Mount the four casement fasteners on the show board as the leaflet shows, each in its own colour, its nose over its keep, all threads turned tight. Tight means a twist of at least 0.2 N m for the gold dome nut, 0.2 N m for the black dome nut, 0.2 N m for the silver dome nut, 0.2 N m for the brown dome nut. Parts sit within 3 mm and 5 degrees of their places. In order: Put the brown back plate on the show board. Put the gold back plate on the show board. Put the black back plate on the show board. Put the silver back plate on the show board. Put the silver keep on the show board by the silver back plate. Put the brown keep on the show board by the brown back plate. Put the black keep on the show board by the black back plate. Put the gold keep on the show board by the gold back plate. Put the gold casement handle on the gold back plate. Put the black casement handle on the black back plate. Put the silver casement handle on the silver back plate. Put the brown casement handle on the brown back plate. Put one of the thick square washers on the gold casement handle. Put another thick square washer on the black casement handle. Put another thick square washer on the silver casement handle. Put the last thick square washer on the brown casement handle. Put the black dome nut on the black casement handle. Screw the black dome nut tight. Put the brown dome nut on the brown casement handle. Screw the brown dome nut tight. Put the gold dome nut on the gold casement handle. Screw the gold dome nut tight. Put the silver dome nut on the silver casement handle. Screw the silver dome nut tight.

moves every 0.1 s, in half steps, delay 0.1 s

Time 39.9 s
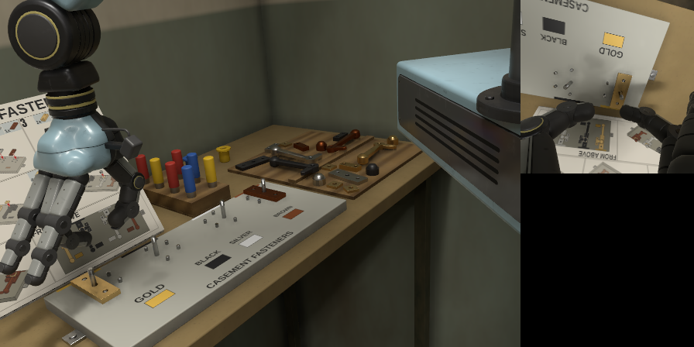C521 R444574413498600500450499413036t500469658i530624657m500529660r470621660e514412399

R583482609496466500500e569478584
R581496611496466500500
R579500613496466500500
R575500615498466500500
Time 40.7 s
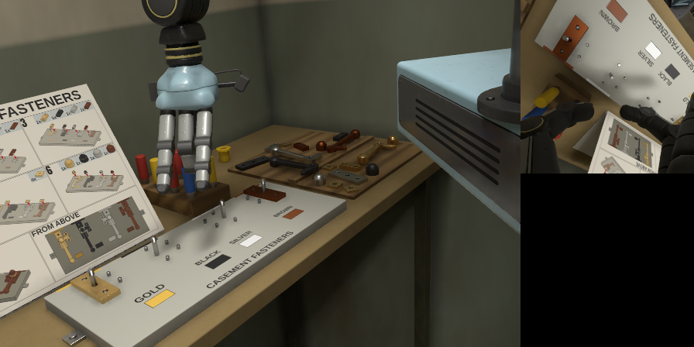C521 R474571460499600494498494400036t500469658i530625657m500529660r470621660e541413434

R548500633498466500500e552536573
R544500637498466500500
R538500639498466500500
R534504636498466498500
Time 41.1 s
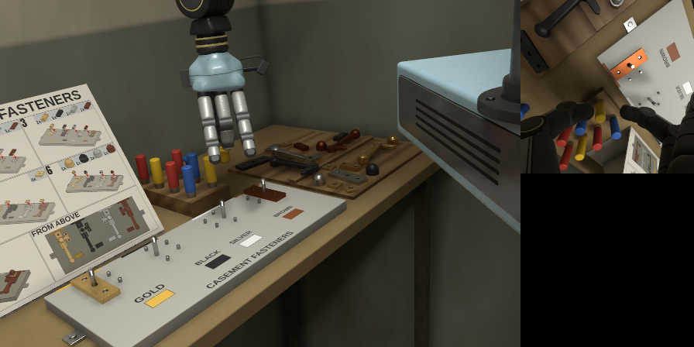C521 R483571488501600492522492403036t500469658i530625657m500529660r470621660e552421449

R534506636500466498500
R532518630500466500500
R527534618500468500500
R522554592500472498500e501576548
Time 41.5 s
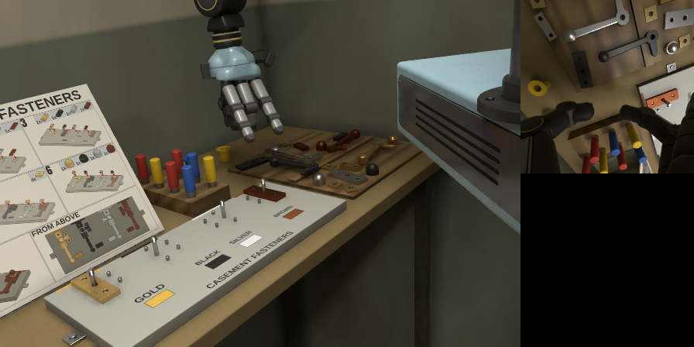C521 R489574514504600491545490411036t500469658i530625657m500529660r470621660e558436463

R512566561500476498500e490568533
R506562532502482500500
R501552514502488500500
R500532504502492500500
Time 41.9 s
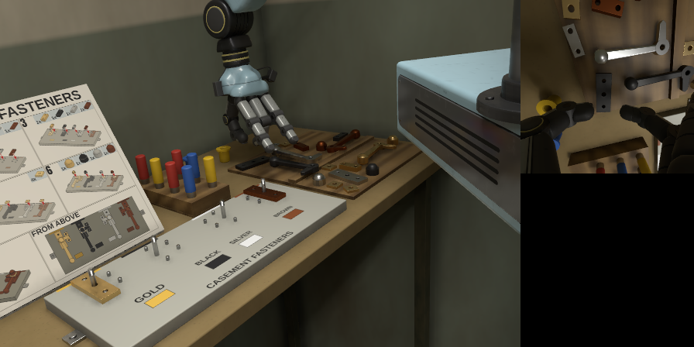C521 R491587524506599491557489418036t500469658i530625657m500529660r470621660e557448469

R500516498
hold
hold
hold
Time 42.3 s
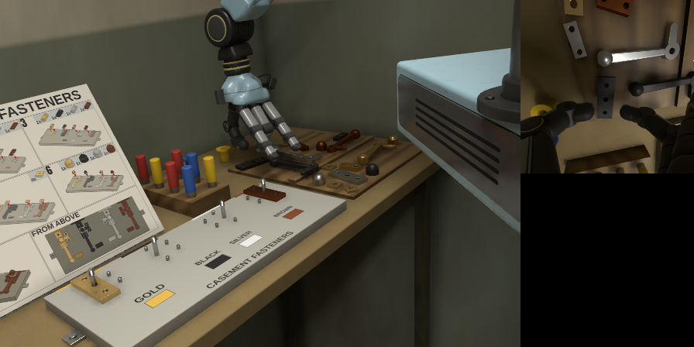C521 R491589524506599492558490419036t500469658i530625657m500529660r470621660e556449469

R498502498
R500512498
R502526500
R502532500
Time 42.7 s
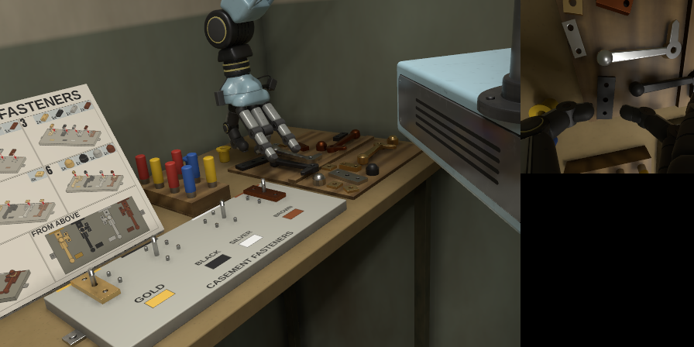C521 R491591524506599492558490419036t500469658i530625657m500529660r470621660e556451470

R502532500
R500524498
R500516500
hold
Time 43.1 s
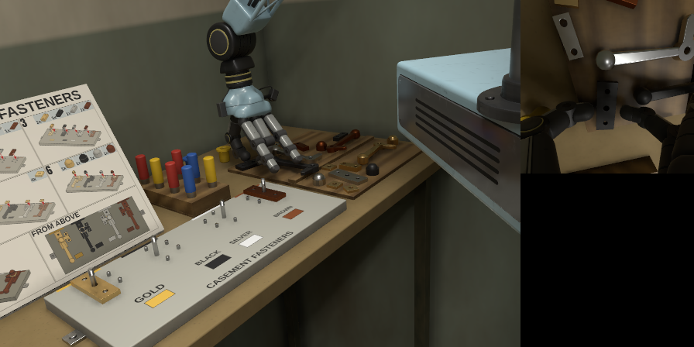C521 R491596524506599492558490419036t500469658i530625657m500529660r470621660e555454471

Ri500499501
Rt500502500i500499500m500498500r500503497
Rt500505500m500495500
Rm500495500
Rt500504500m500495500r500504496
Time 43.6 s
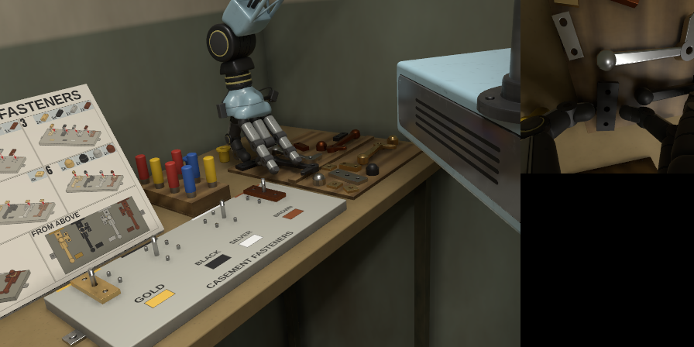C521 R491596524506599492558489419030t500472658i530623659m500526660r470620661e555454471

Rt500503500i500502498m500495500
Rm500495500
Rt500503500m500495500
Rt500500499m500498499
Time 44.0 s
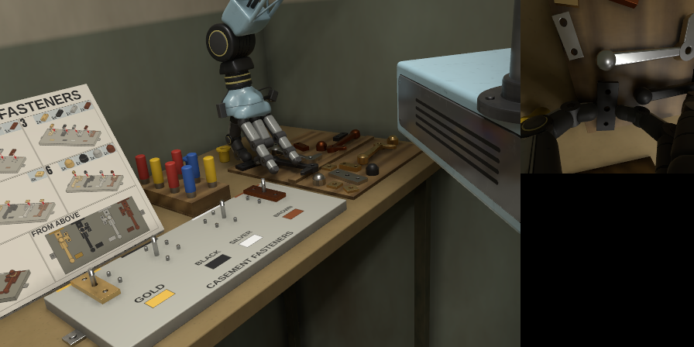C521 R491596524507599491558489419023t500475658i530622659m500521661r470620661e554454471

Rt500502498i500499500m500495497r500502498
R500500500i500498502r500500499
R500498500t500503499i500497503m500494498r500499500
R500496500t500504499i500497503
R500494500502498502500i500495504m500493497r500501499
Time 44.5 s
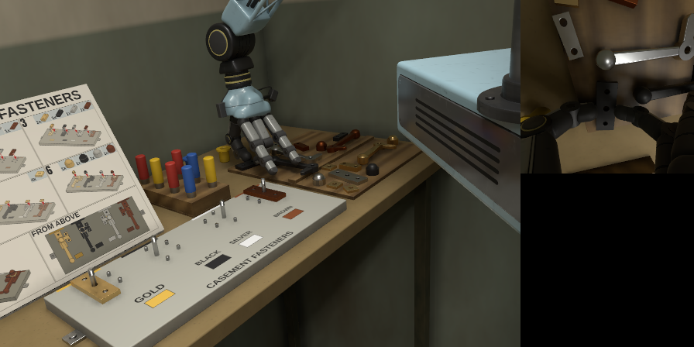C521 R491596523507599491558489419022t500474658i530621660m500520660r470614666e555454471

R502486500t500505498i500494504m500492496r500502499
R502480500t500506498i500494504m500491496r500501499
R500476500
R500476500t500507497i500499500m500489495r500498501
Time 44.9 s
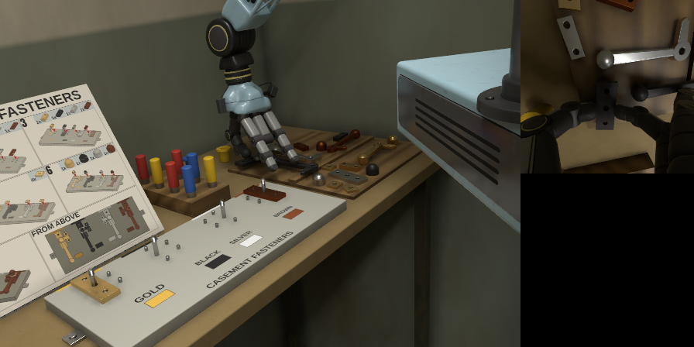C521 R491593523506600492559490420022t500475658i530610669m500520661r470614666e556451470

R500480500t500508496i500501499m500488494r500494504
R502486500r500492505
Rt500509496i500503498m500487493r500492505
Ri500502498r500493504
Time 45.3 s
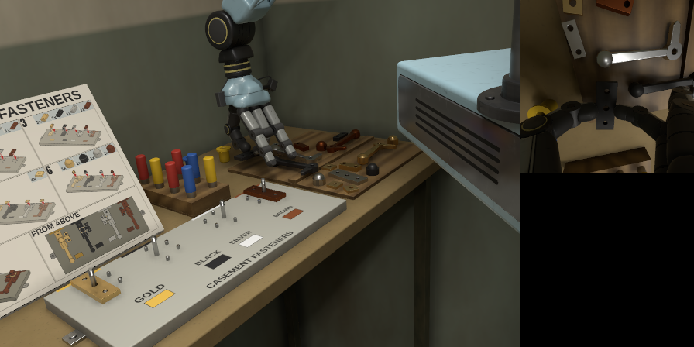C521 R491590524506600492559490420022t500475658i530606671m500520661r470606671e556449470

Rr500494503
Ri500502498r500495503
R500496498500502500500r500495502
R501478488500508500500
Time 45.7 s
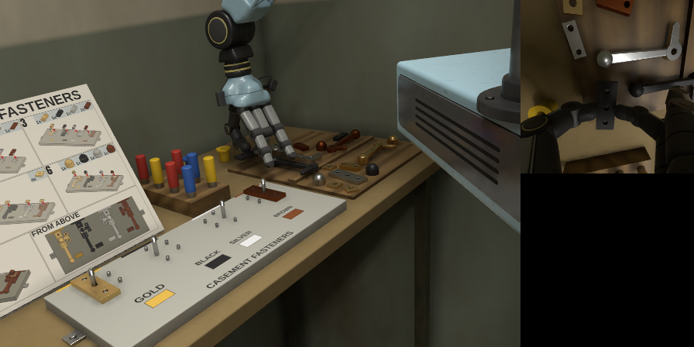C521 R491590523506600492559490420021t500475659i530602674m500520661r470599674e556449470

R502460474500516500500
R503454446500524500500r500497501
R507464416498530500500
R509476388498536500500
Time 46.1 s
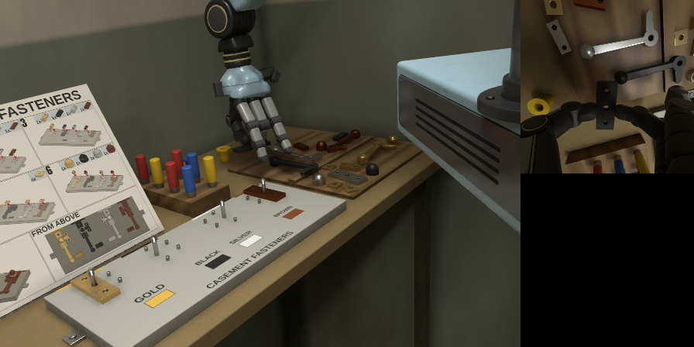C521 R492582513504600491545490411021t500475659i530602674m500520661r470595676e557438464

R512484370498540500500e491420445
R510492362498542500500e484426441
R508496362498542500500e480434441
R504500362498542500500e476442440
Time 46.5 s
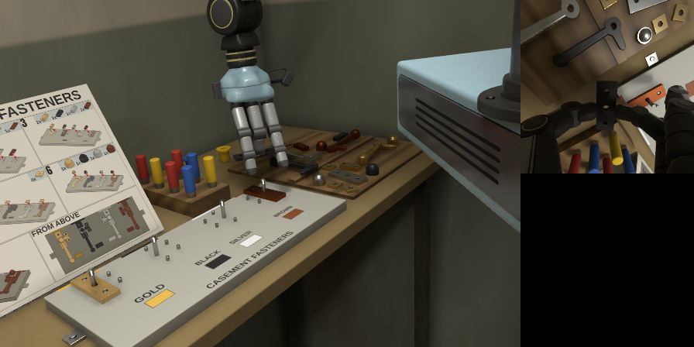C521 R494581486501600490518490402021t500475659i530602674m500520661r470595676e555423453

R500498362498544500500e470448438
R486498363498544500500e462456436
R474498366498542500500e454464433
R456500371496542500500e444474430
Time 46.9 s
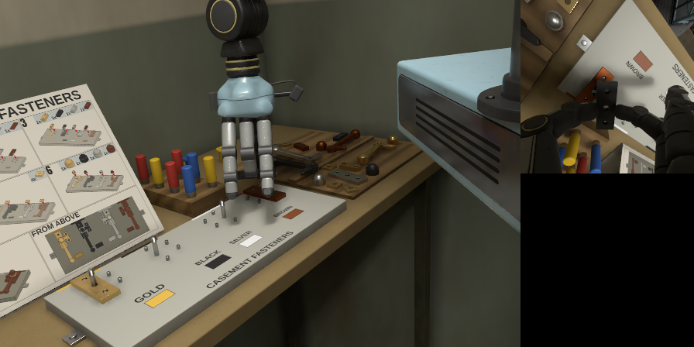C521 R492581459498600490487490401021t500475659i530602674m500520661r470595676e547413439

R439498378498542502500e436482430
R418498393498542502500e428492429
R403498408498542500500e426500431
R398500426498540500500e428510435
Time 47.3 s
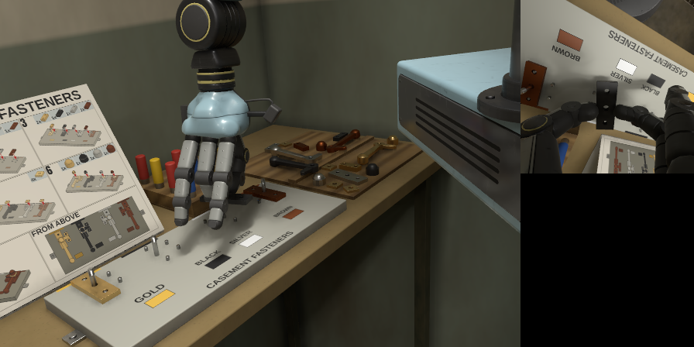C521 R476581437494599491457489410021t500475659i530602674m500520661r470595676e533411424

R402500436500536500500
R415500449500530502500
R428504458500526502500
R448506471500520502500
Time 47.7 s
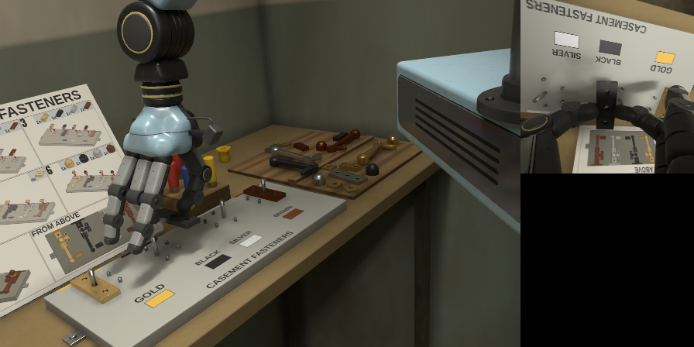C521 R458581425492599492438489422021t500475659i530602674m500520661r470595676e521413413

R463506478500514502500
R483504489
R494502496500502500500
hold
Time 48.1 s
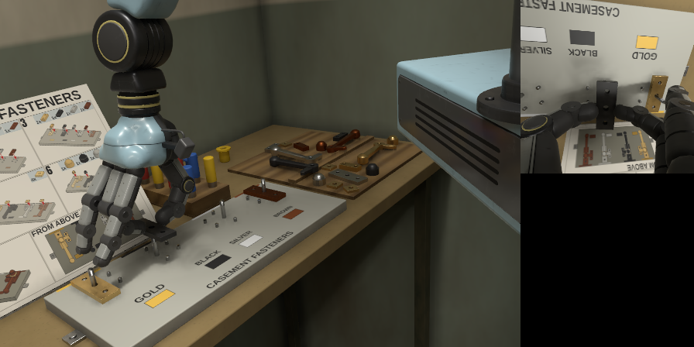C521 R453583422491599493433489427021t500475659i530602674m500520661r470595676e517415410

hold
hold
hold
R500500500
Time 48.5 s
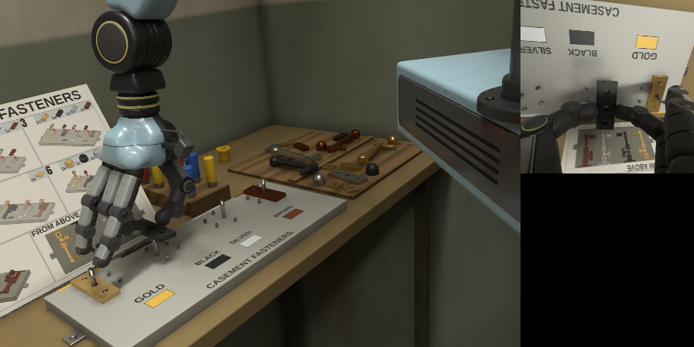C521 R453583422492599493433489427021t500475659i530602674m500520661r470595676e517415409

R500504500
R500508500
R502510500
R502510500
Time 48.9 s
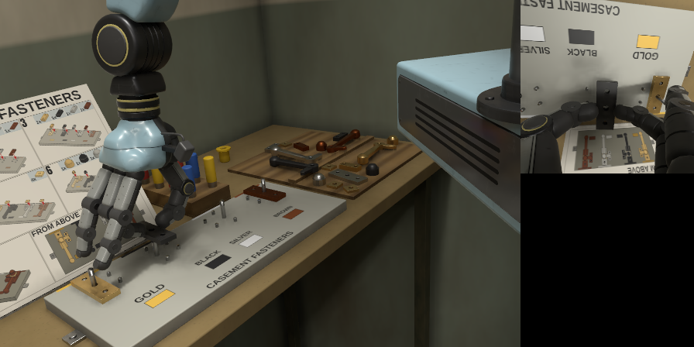C521 R453584422492599493433489427021t500475659i530602674m500520661r470595676e516416410

R502510500
R500510500
R500510500
R500510500
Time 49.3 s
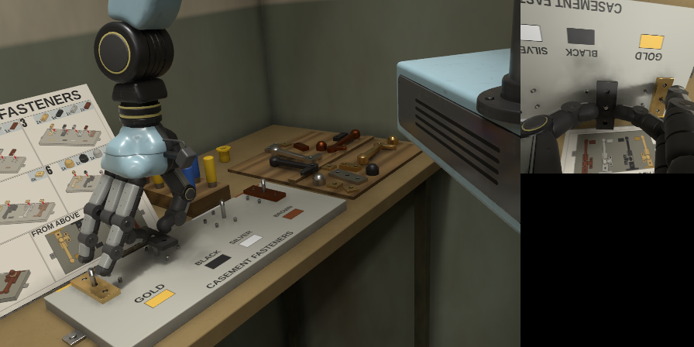C521 R453587422492599493433489427021t500475659i530602674m500520661r470595676e515418411

R500510500
R500510500
R502510500
R502510500
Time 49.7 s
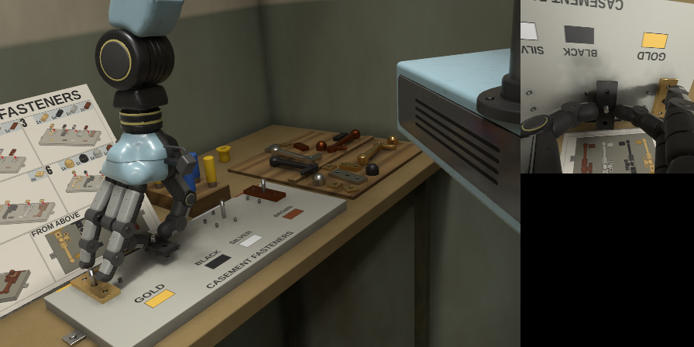C521 R453589422492599493433489427021t500475659i530602674m500520661r470595676e514420411

R502512500500500502500
R500512500496500506500
R502512500491500509500
R502508502489500509500
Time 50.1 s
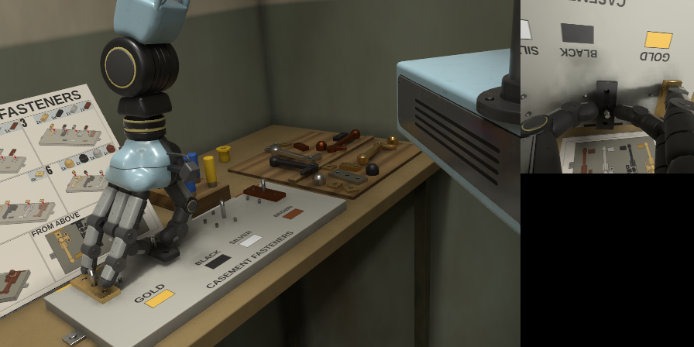C521 R453592422488599490434485427021t500475659i530602674m500520661r470595676e515422417

R502506500
hold
hold
hold
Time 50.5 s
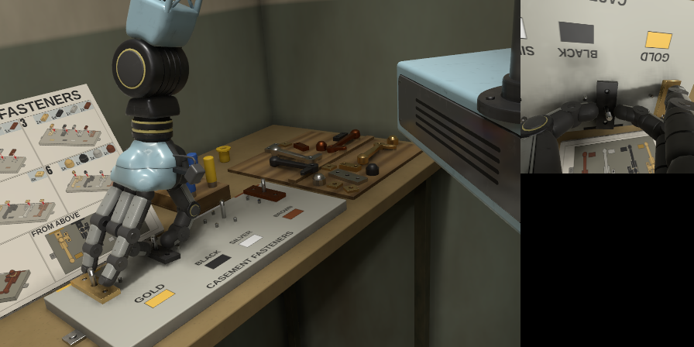C521 R453592422486598487434481427021t500475659i530602674m500520661r470595676e517423421

R500498500
hold
hold
hold
R500500500t500506497i500504497m500491496
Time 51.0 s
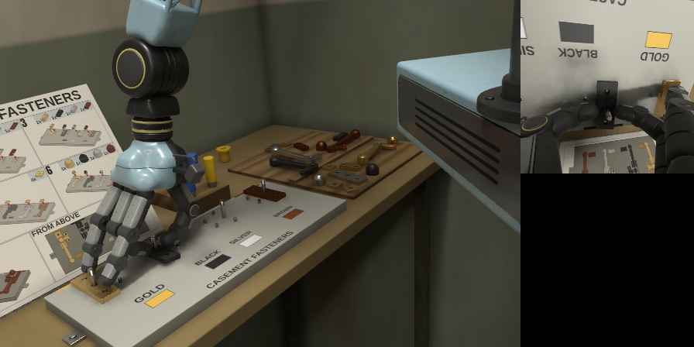C521 R453592422486598487434481427021t500475659i530602674m500520661r470595676e517423421

Rt500502499i500501499m500497499
Rt500499500i500501500m500501500
hold
Rt500498500
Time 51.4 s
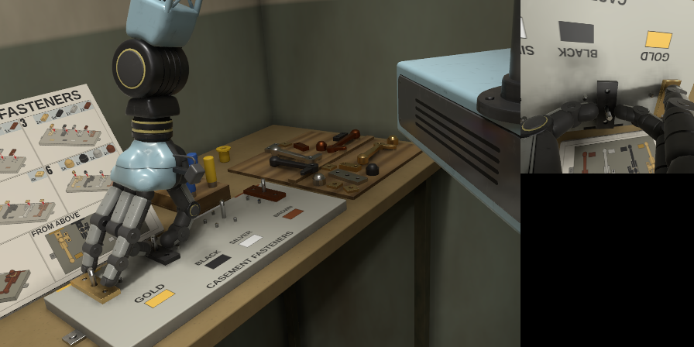C521 R453592422486598487434481427022t500475658i530601675m500520661r470595676e517423421

Rt500497500i500510494m500504500r500511494
Rt500499500i500512492r500520489
Ri500511493m500502499r500520488
R502496500500502500500i500510493m500501499r500514490
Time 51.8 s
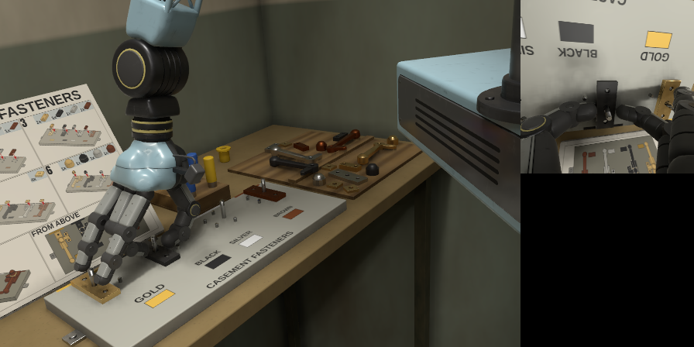C521 R453592422486598487434481427027t500473658i530612667m500524661r470612667e517423421

R504480500502508500500t500497499i500508494m500504499r500511492
R510462503504518500500t500496500m500505500r500508494
R532446506506534498500i500506495r500505496
R559444516508550496500t500498500
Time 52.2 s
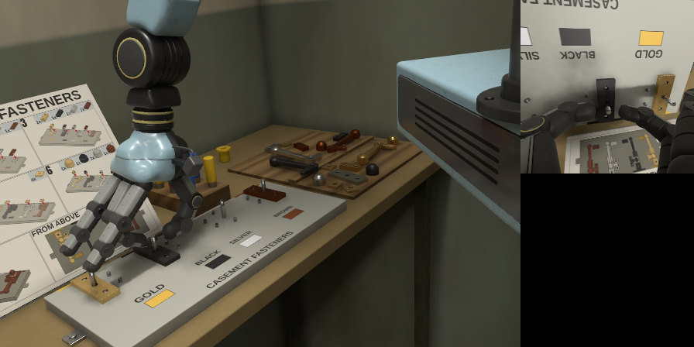C521 R456586423485598491425483436034t500470658i530619662m500528660r470622659e520416415

R591454526510564495500i500505496r500503497
R614470531512574493500i500503497
R628486536513578489500
R632494538511580487500i500503497r500504496
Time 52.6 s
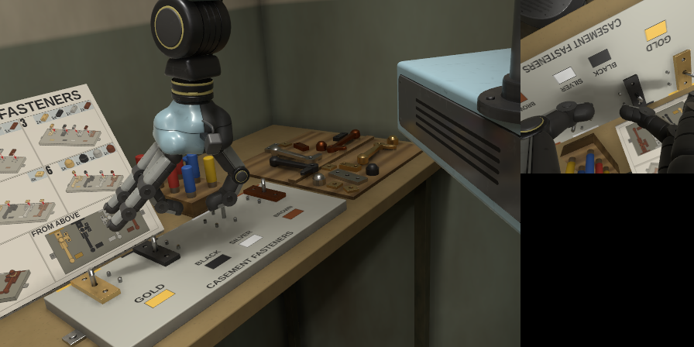C521 R477579429488599505403490479035t500469658i530622660m500528660r470622660e524404400

R634498540509582485500i500504496
R634500540509582485500
R632502540507582482500e465510442
R634502542505582482500i500503497e460520460
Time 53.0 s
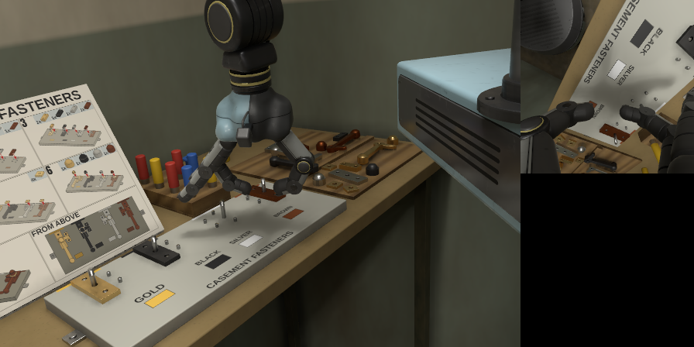C521 R504579438503599513406499535036t500469658i530622660m500528660r470622660e521403389

R634502544501582482500e463526480
R632502544499580482500r500505496e466530504
R626504542497578482500e469536522
R616508537497572484500i500503497r500502498
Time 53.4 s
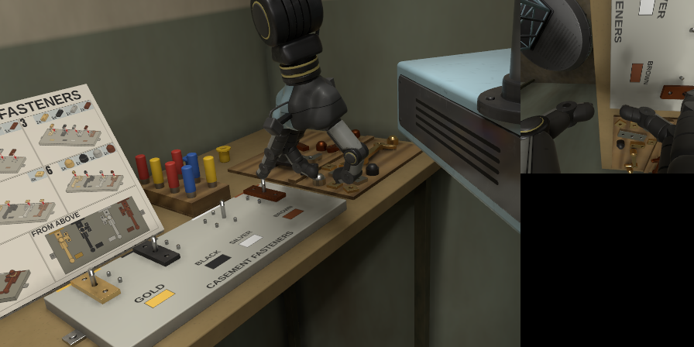C521 R531579446520598505441508580036t500469658i530621660m500528660r470625657e516407390

R598512532495560486500
R581516527495548490500
R555520519496536492500i500503497
R535522512498526494500
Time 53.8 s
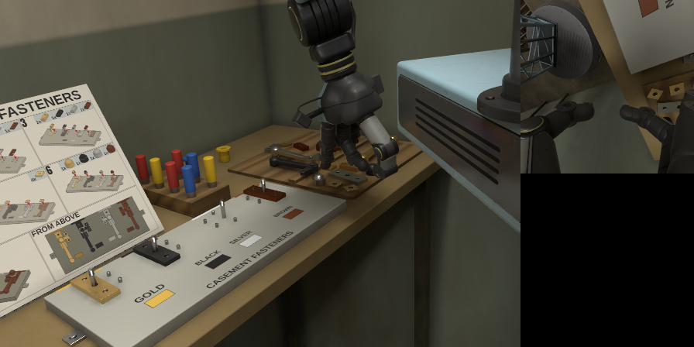C521 R547582451526596494474514596036t500469658i530620662m500528660r470625657e514414401

R516516505498514496500i500503497
Ri500503497
R502502500500502500500i500506494
Ri500507494
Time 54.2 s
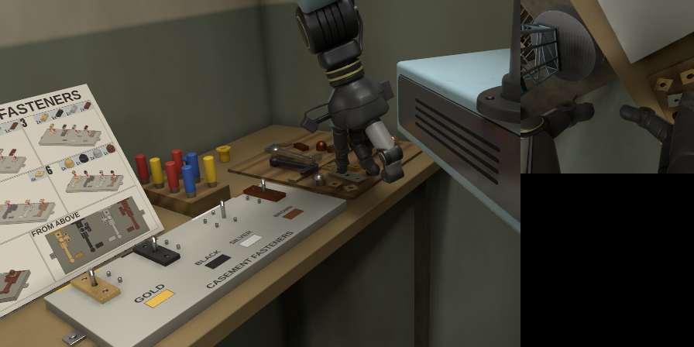C521 R549584452527596491481515597036t500469658i530618663m500528660r470625657e512417403

hold
Ri500505496
R498502500i500502498
R488510499i500501499
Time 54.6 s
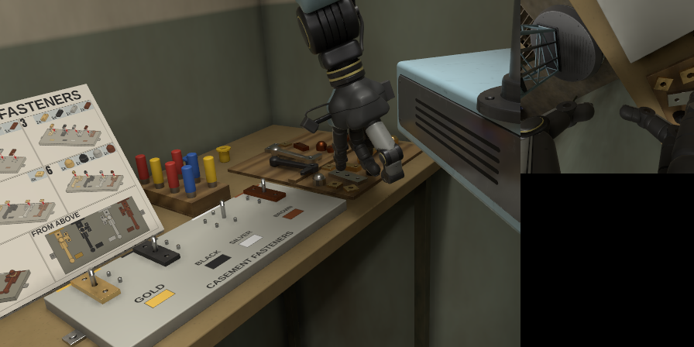C521 R549584452527596491481514597036t500469658i530624658m500528660r470625657e512417404

R478520497
R478524497
R486524495
R496524494
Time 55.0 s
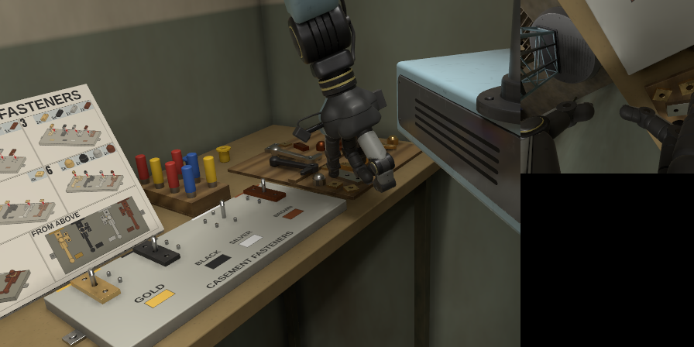C521 R546588451528596491481515597036t500469658i530624657m500528660r470625657e509421404

R500522494e491516509
R498514506
R493504518
R488502527i500499501
